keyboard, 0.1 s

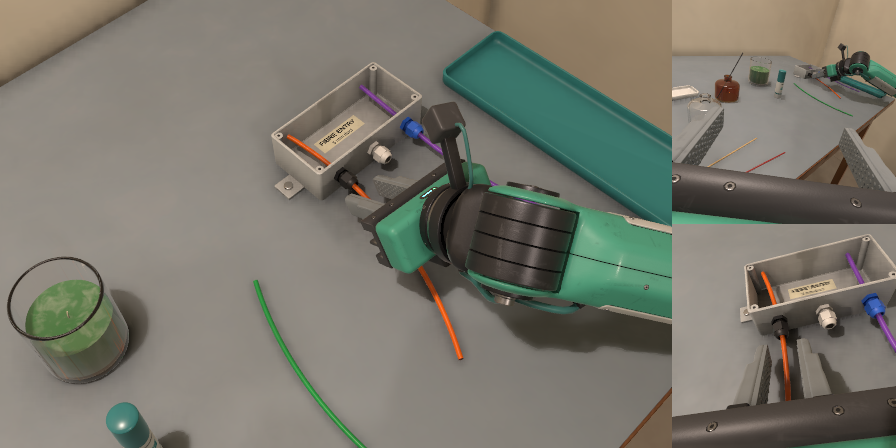R 10 628 466, -53 56 64, 77 1 64, 25. L -220 497 -218, 8 8 99, 100 -3 -7, 110. Camera 660, -3 82 57, 100 4 0

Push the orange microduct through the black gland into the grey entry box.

R> d1 r5 s1 z15
